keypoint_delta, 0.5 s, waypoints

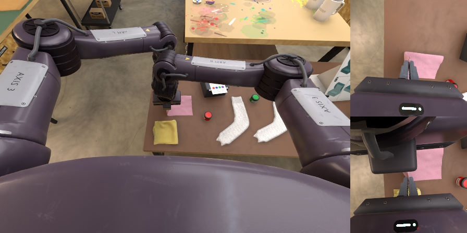R -35 573 349, -2 96 27, 100 1 3, 3. L -41 573 433, 0 100 3, 100 0 3, 3. Base. Camera 656, 0 89 45, 100 0 0

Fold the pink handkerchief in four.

R550502504484499498493501498 L548502504490501498499500499 B500500500
